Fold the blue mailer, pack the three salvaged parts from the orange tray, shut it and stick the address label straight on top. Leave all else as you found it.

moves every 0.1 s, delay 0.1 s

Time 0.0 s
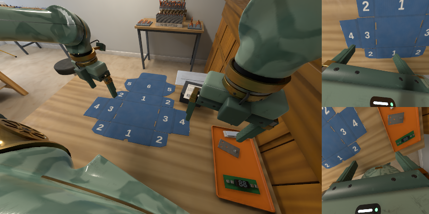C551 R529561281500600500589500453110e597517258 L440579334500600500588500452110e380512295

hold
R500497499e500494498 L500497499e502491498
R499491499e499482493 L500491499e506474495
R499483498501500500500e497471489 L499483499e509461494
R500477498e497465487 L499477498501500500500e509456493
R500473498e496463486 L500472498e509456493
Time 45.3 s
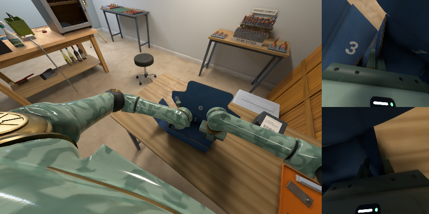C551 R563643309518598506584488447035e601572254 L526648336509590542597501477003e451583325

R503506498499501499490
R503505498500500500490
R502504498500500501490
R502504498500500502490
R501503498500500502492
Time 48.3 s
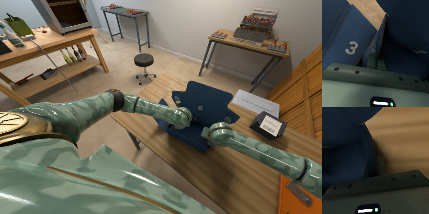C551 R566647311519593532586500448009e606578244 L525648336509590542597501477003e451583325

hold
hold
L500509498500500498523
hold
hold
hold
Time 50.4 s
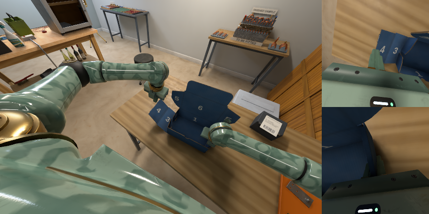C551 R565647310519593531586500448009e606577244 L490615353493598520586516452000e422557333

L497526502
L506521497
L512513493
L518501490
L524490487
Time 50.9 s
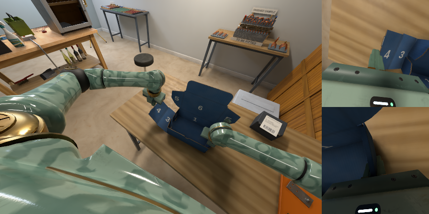C551 R565647310519593531586500448009e606577244 L489626354492598521586517452000e422562332

L527482485498501496520
L525479486495501491500
L523481487492502487540
L522486488491503484528
L524493487490503483524
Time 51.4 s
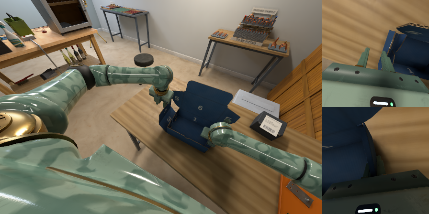C551 R565647311519593531585500448009e605577244 L501617347503599515586505449040e427560334

L527499486490502483500
L527509486491502484500
L523520486492503485500
L518527487492503485500
L515531490492502486500
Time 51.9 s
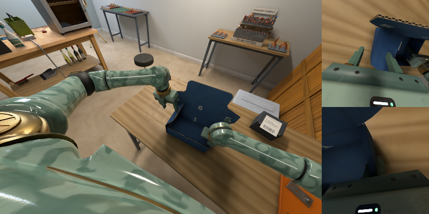C551 R565647310519593531585500448009e605577244 L514619339531595497580472447064e425567330

L515527491494501490500
L517517489
L517510489501500501500
L514507491503500505500
L509508495506499511500
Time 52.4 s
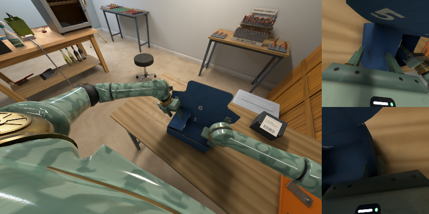C551 R565647310519593531585500448009e606577244 L522630333544589489574457449064e427576327

L505512499510497517500
L503516500512496520490
L501519502512497520500
L500521501509497517490
L496524504508497515500
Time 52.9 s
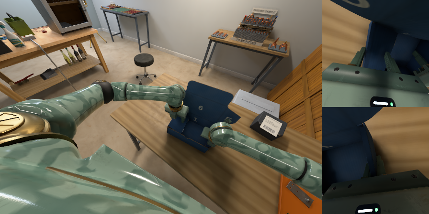C551 R566647310519593531585500448009e606577244 L524636333516599507585490448055e443575330

L494525503506498511495
L491523505505499508500
L493518504503499505491
hold
L498506501
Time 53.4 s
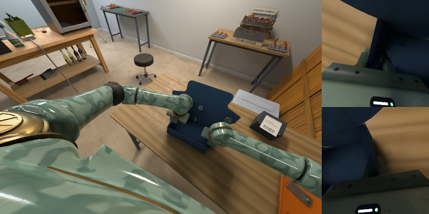C551 R566647310519593531585500448009e606577244 L521644335497598519586512450036e451577329

hold
L498506501501499502490
L497505502
L497505502501500502490
L497504501500500501500
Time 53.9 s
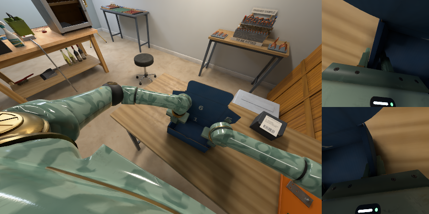C551 R566647311519593531585500448009e606577244 L520644336498598518586510450030e450577329

R499505501 L498503501499500500490
L498502501499500499490
L499502500498500498491
L499502500498500498500
L500501499498500498497
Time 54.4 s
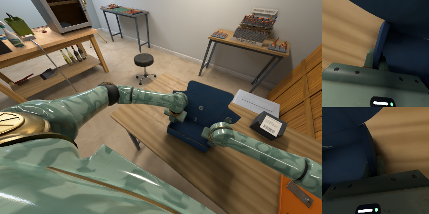C551 R566647310519593531585500448009e606577244 L519644336505599514586504449011e445577329

L500501499499500499500
L500501500499499500500
hold
L500501500500499500500
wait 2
L500502501504499497505
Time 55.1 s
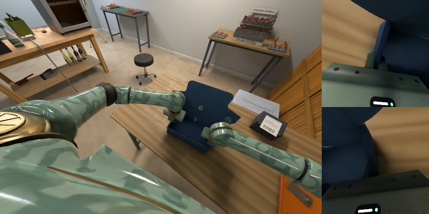C551 R566647310519593531585500448009e606577244 L519644336507599512586500448009e444577329

L500503502508499495500
L501505504512499493500
L502504505513500493500
L502503505510500494500
L502504504507500496494
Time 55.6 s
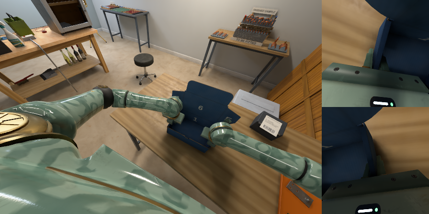C551 R566647310519593531585500448009e606577244 L520646337516595527586500449014e440580327

L501504503
L500505501
L499509501
L499512501500499500497
L499515501500499500506
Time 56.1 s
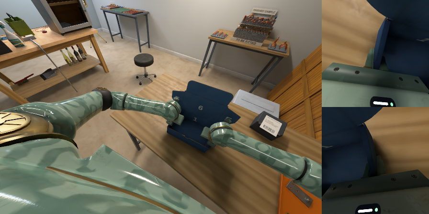C551 R566647311519593531585500448009e606577244 L520647338520593532585500448010e439581326

L499518501
L499518501
hold
hold
L499515501
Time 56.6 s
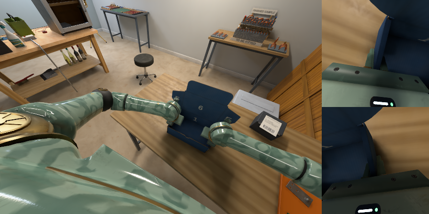C551 R566647311519593531585500448009e606578245 L521648339519593532585500448009e439582326

L499511501
L499507501
hold
hold
R499501500500500500517 L499503501500500500517
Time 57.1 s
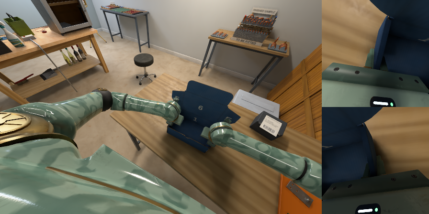C551 R566647311519593531585500448009e606577244 L520647338520593532585500448009e439582326

R499494499498500501500 L499496500498500501500
R497476497493500504500 L497477496493500504500
R495458493488500507500 L496458492488499507500
R494449490486500508500 L494449490486500509500
R495452489487499508537 L494451490486500508500
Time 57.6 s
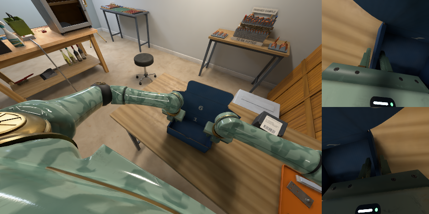C551 R564635308512597520586500448026e608572245 L519636336513597520586500448026e439577328

R502467490491496505500 L491466493491500505500
R511483489495492502500 L486480497
R523489482497485500500 L476484499
R533488475497478500500 L468479501
R542488469496474500500 L464477501
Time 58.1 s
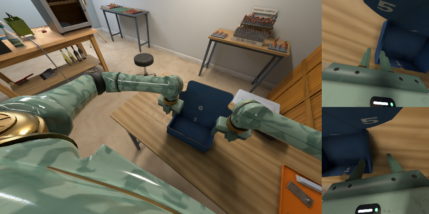C551 R570622301505599509593499463063e614562243 L510621334507599510586499448026e436566333

R549489465496473500500 L465478500
R553494463497475500500 L473483500
R554498462497478500500 L482489500499500501500
R554501462497480500500 L491494500
R554502462497481500500
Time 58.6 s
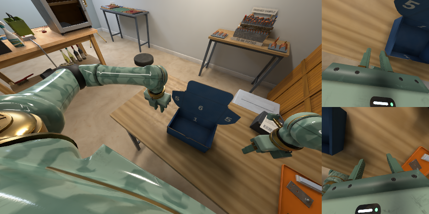C551 R596618282501600506600499507063e626557216 L497612335507599510586499448026e421559332

R555503462497482499500
R554503463498482499500
R553504463498482500500
R552507464498483500500
R548516467498486499500
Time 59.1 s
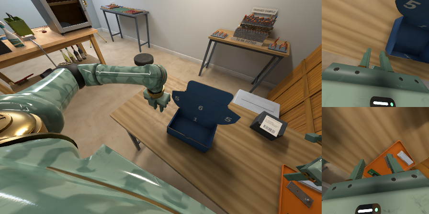C551 R625620263500600502592500539063e628551192 L496612334506599510586500448026e420558332

R542524471498489499500
R532530477499493500500
R524532483499496499500
R515528489
R509520494
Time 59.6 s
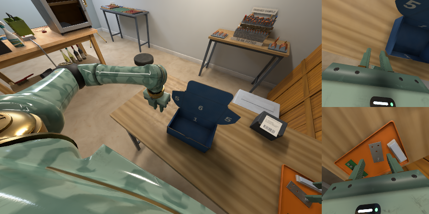C551 R643634250500600500585500552063e626551185 L496612334506599510586500448026e420558332

R503510498
hold
hold
R500499500
R500501500
R499509501
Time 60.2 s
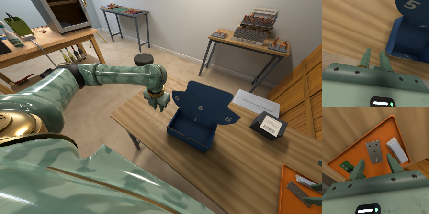C551 R644638249500600500585500552063e626553185 L496612334506599510586500448026e420558332

R498518502
R499521502
R499519500
R499513499
R499507500
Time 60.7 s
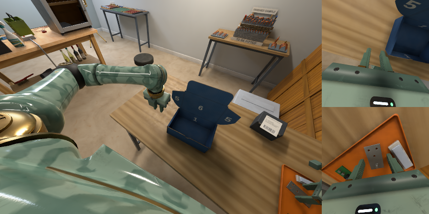C551 R644646250500600500585500552063e626557188 L496612334506599510586500448026e420558332

R500503500
hold
hold
R500500499500500500495
hold
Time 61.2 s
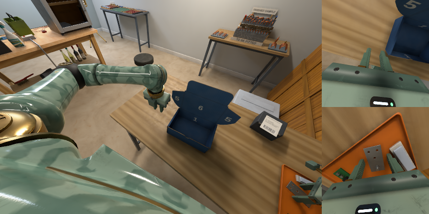C551 R644648250500600500585500552063e626558189 L496612334506599510586500448026e420558332

R500500500500500500495
R500500500
R500500500501499500495
hold
R500500500500500500495
